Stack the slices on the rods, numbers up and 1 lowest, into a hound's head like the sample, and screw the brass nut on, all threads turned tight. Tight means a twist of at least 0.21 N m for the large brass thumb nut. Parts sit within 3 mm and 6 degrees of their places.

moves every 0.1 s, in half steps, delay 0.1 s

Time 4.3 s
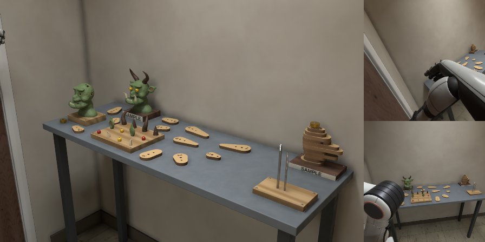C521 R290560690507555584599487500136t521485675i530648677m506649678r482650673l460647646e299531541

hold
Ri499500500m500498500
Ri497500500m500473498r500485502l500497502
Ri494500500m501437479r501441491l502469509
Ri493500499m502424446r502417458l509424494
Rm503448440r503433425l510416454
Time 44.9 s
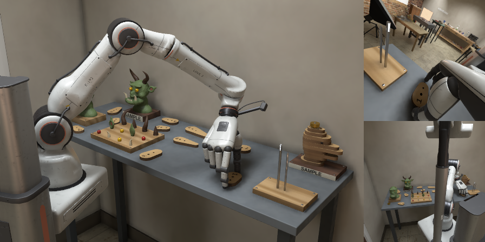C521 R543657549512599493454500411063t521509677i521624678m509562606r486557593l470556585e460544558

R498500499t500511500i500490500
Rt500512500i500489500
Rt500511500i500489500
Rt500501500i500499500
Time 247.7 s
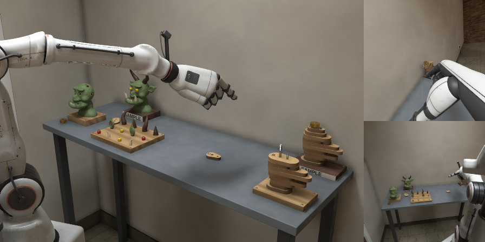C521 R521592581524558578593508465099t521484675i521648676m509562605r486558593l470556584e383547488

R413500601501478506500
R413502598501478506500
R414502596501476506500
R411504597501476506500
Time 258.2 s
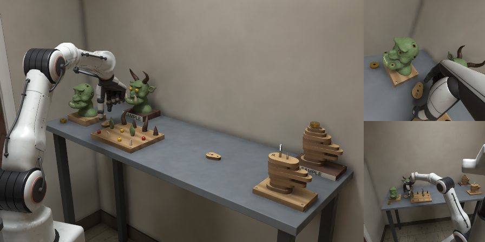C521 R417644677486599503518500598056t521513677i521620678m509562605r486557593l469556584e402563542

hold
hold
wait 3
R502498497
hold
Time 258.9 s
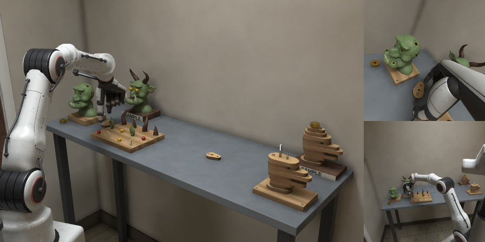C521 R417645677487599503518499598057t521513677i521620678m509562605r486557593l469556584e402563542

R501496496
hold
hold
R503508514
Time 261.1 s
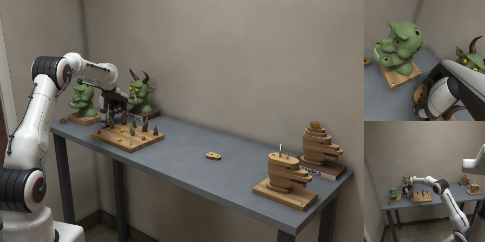C521 R417657686486599503519499598047t521518676i521610678m509562605r486557593l470556584e404570552

Rt500508500i500493499r500500496
R501496498m500500495r500500496l501501496
R501484498m500500495r500500496l500501497
R502468497m500500496r500501496l500501497
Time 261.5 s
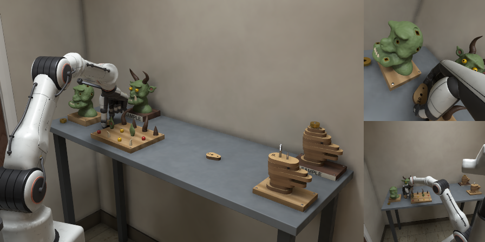C521 R418657686486599503519499598045t521519677i521610678m509561599r486557588l470557579e404570552

R503450495502502501500m500500496r500501496l500501497
R506440492502504504500
R518428481502508511500m500501497r499501497l500501497
R533422467504512522500
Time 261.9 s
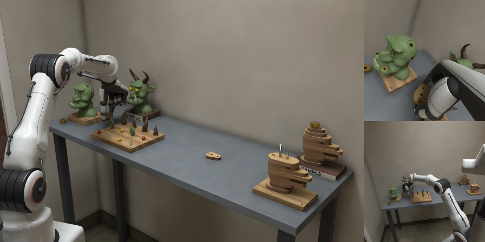C521 R419644684483598505522499597045t521519677i521610678m509562594r486558583l469558575e404567547

R553424444507516532500m500502498r499502498
R572434421512520540500
R581452408515524545500
R586466401516526547500
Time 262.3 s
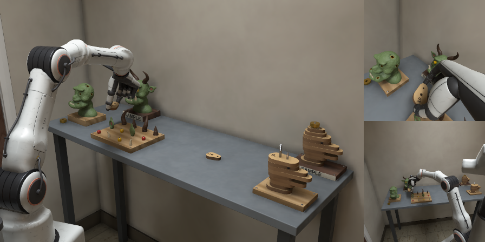C521 R430630672462591516534498594046t521519677i521610678m509564592r485560581l469559574e408560537

R588478398517528546500
R585482398519528543500
R583486394520530538500
R580490395520534531500
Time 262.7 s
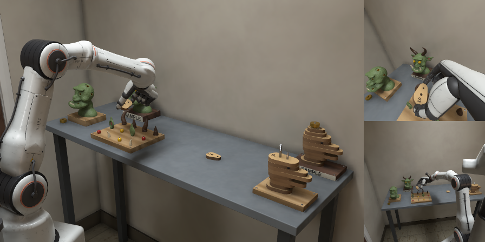C521 R449624649440568542557499582046t521519677i521610678m509564592r485560581l469559574e410552516

R578490394514536522500
R576488397506534512500
R573488398502536504500
R573490398499538502500
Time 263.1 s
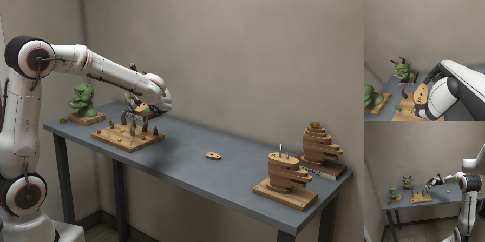C521 R465621630446558561575500566046t521519677i521610678m509564592r485560581l469559574e406549506

R571490398497538501500
R573490398496540499500
R573490398497540498500
R572492399498540499500
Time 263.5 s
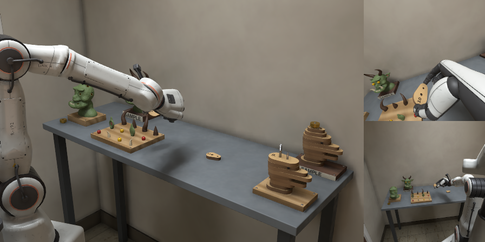C521 R482618609466558574591500541046t521519677i521610678m509564592r485560581l469559574e395547495

R573492402497540501500
R573492402497540501500
R573492402498540499500
R573492402498540499500
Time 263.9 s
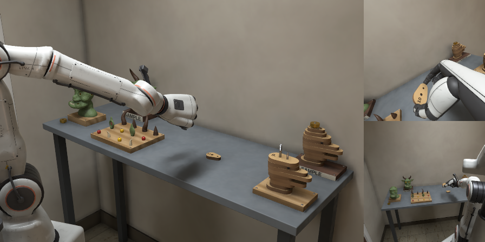C521 R499616587489558581599501512046t521519677i521610678m509564592r485560581l469559574e386547490

R573492405496540499500
R572494406496540499500
R563494420493534500500
R550494438489526502500
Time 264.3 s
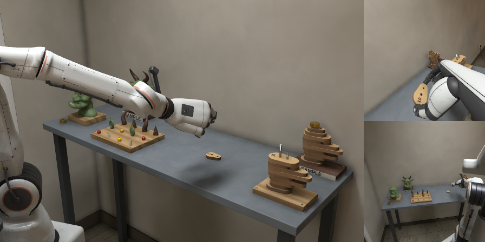C521 R517615565514559579598501482046t521519677i521610678m509564592r485560581l469559574e381547490

R541492455487520501500
R531494466486516503500
R527494472486512503500
R527494472486512503500
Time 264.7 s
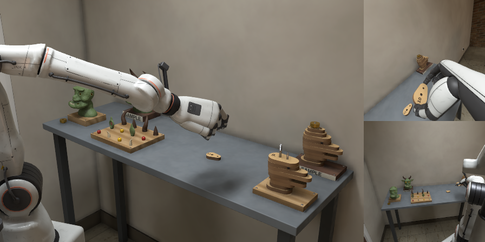C521 R524614557521565573596501471046t521519677i521610678m509564592r485560581l469559574e382547490

R528494471485512504500
R528496471485512504500
R530494467482514505500
R536492462478514507500
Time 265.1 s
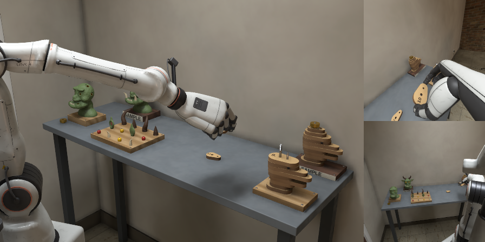C521 R530613550525573563593501463046t521519677i521610678m509564592r485560581l469559574e385547491

R547490453472516512500
R557488442467520516500
R569486431462524520500
R581484422458526522500
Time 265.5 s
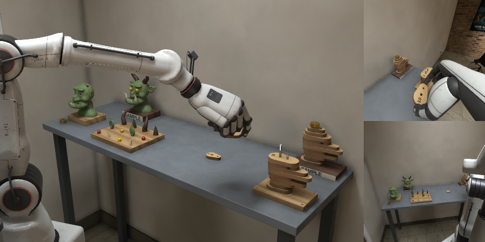C521 R543611535522589540586502448046t521519677i521610678m509564592r485560581l469559574e399547495

R585486420461524524500
R581488425468520522500
R572492438474516516500
R557496457483512510500
